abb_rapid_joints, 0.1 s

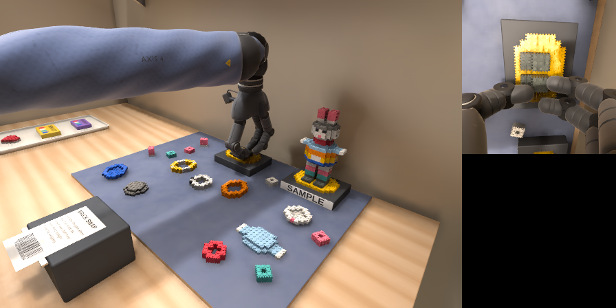R joints 32 1 4 62 -28 -89 25, 936 -239 48, 9 2 -100, 100 -3 9, 10, tips 0 -18 159, 15 19 161, -15 11 157. Torso joints 927. Base. Camera 417 -638 356, 67 60 -43, 68 -74 2
MoveAbsJ [31.8,1.4,4.0,62.4,-27.8,-89.0,25.3], vmax, fine, tool0;
g_MoveTo 10.4;
Set_thumb [0.0,-18.1,158.8];
Set_index [15.2,19.0,160.7];
Set_middle [-15.2,10.6,157.4];
Set_torso [926.5];
Set_base [0.0,0.0,0.0];

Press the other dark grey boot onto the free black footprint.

MoveAbsJ [31.5,1.1,4.6,64.0,-28.0,-90.4,25.2], vmax, fine, tool0;
g_MoveTo 13.6;
Set_thumb [0.0,-20.1,158.8];
Set_index [15.2,20.2,160.6];
Set_middle [-15.2,12.6,157.4];
Set_base [0.0,0.1,0.0];
